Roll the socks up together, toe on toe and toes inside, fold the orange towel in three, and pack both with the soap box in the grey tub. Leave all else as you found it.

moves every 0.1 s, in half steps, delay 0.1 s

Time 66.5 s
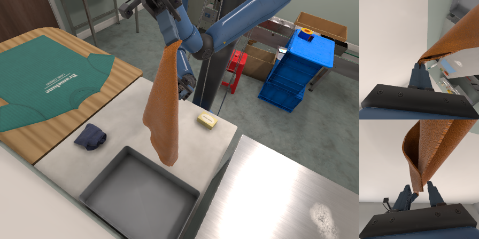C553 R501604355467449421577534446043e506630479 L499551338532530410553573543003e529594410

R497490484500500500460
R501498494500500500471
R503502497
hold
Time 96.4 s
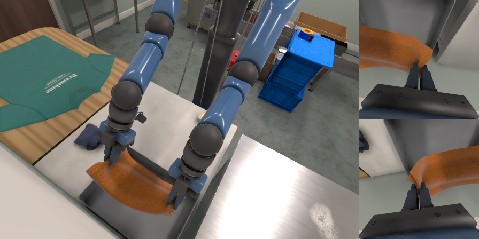C553 R457637307475587458586500449011e488580409 L507637277475588459586500449011e561593371

hold
hold
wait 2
R500502500 L500502500
R500508502e500512500 L500508502e500512500
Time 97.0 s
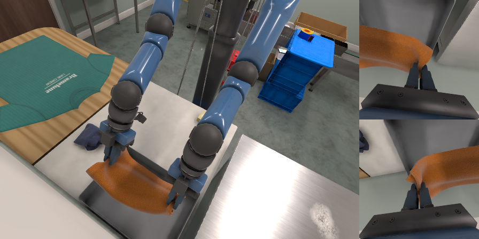C553 R457638307475588459586500449011e488580409 L507638277475588459586500449011e561593371

R500518502e500526502 L500518502e500524502
R500532500e500536500 L500532500e500534500
R500540498e500540500 L500540498e500540500
R500550500e500542500 L500548500e500546502
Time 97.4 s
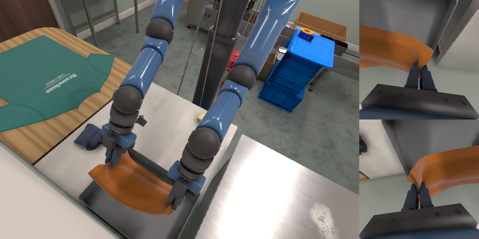C553 R457645307475587458586500449011e488587409 L507645277475588459586500449011e561600371

R500552500e500540500 L500552500e500544502
R500544500e500542500 L500546500e500542502
R500542502e500544500 L500542500e500544500
R500542502e500544500 L502540502e500544502
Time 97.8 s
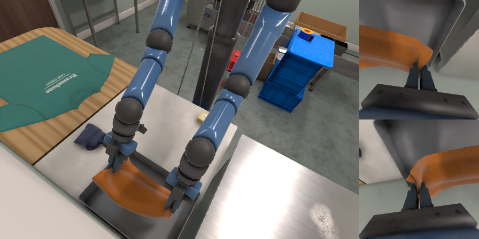C553 R457656307475587458586500449011e488597409 L507656277475588458586500449011e561610371

R500542502e500544500 L502540502e500544502
R500540502e500542500 L500540500e500542500
R500540500e500542500 L500540500e500540500
R500542500e500542500 L500542500e500542500
